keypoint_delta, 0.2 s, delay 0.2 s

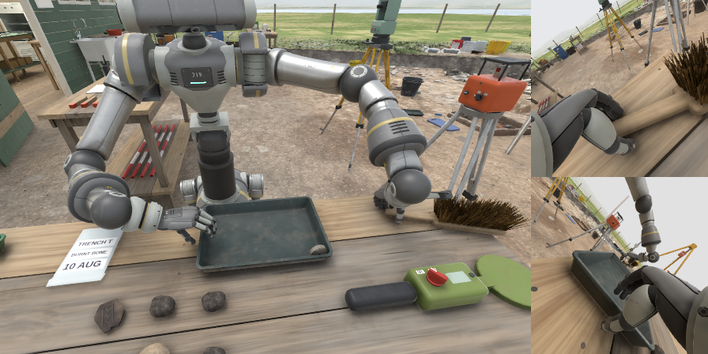R -154 452 392, 42 91 3, 86 -41 30, 41, tips 13 6 105, 18 59 105, 3 59 105, -10 60 102, -23 62 91. L 361 473 484, 24 97 -1, -4 0 -100, 45, tips 12 -10 105, 18 -68 105, 3 -66 105, -11 -69 102, -23 -71 92. Camera 1348, 0 58 81, 100 0 0

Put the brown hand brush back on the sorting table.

R478433508482509495522489501t500494499i500519500m500519500r500518500l500517498 L521500504485499484513499489t500500500i499500500m501498500r500500500l500500500
